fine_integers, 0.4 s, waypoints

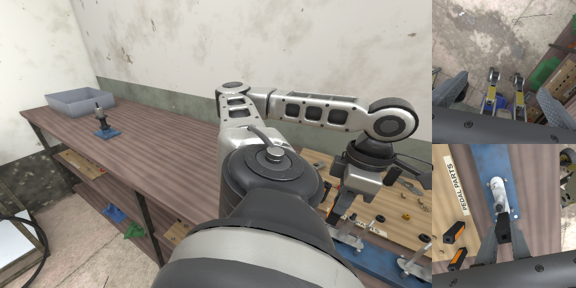R -136 -416 132, 0 0 -100, 30 95 0, 20. L 452 108 357, 0 0 -100, 0 -100 0, 110. Base. Head -74 32. Camera 64 -86 455, 23 -82 -52, -96 -27 0
-13605,-41610,13231,4771,31034,-18,2010,45226,10820,35736,31408,17,10,11000,0,0,0,-12990,5499

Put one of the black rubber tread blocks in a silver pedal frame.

-13608,-41626,10025,4772,31059,-29,1041,45226,10818,35734,31409,18,11,11000,6,-1,4,-12972,5499
